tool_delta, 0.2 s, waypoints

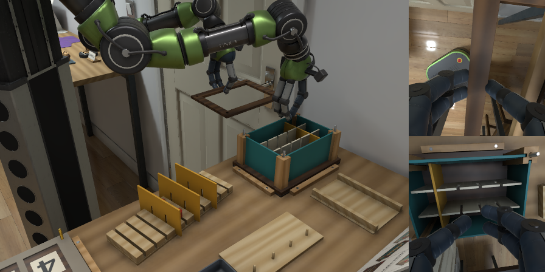R 205 407 839, -9 99 -8, -77 -12 -63, 12, tips 0 -15 145, 12 14 147, -12 14 147. L 46 423 1056, 0 100 0, 61 0 -79, 17, tips 0 18 145, 12 -16 146, -12 -16 146. Base. Camera 566, -1 49 87, 100 2 0

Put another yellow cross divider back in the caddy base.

R488581520498501495501t500500500i500500500m500500500 L499500500500500500485t500477490i500517493m500518492 B500500500
